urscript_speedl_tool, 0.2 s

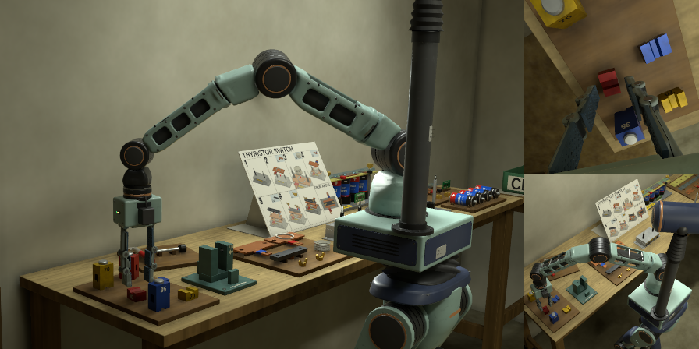R -270 510 1536, 0 100 0, 78 0 62, 44. Base. Camera 581, 1 17 99, 100 -3 0

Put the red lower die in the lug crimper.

speedl(in_tool([0.004, -0.006, 0.043, -0.01, -0.04, -0.04]), a=5)
rq_move(174)
set_base([0.000, 0.000, 0.00])
